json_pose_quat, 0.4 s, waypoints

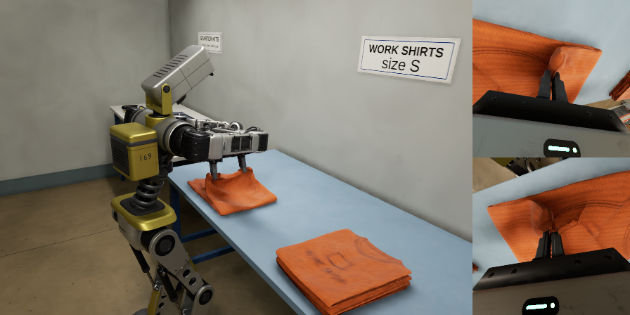R 326 38 95, -4 -19 -98, 19 96 -20, 4. L 487 12 95, -7 -38 -92, -16 -91 39, 5. Base. Camera -574 -1118 724, 63 70 -34, 75 -66 2
{"right": {"position": [0.326, 0.038, 0.095], "rotation": [0.010, -0.096, -0.990, 0.099], "gripper": 0.004}, "left": {"position": [0.487, 0.012, 0.095], "rotation": [0.197, 0.977, -0.084, -0.017], "gripper": 0.005}, "base": [0.000, 0.000, 0.000]}

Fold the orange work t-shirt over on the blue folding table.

{"right": {"position": [0.333, 0.077, 0.092], "rotation": [0.009, -0.096, -0.991, 0.098], "gripper": 0.000}, "left": {"position": [0.494, 0.050, 0.091], "rotation": [0.204, 0.975, -0.084, -0.018], "gripper": 0.000}}
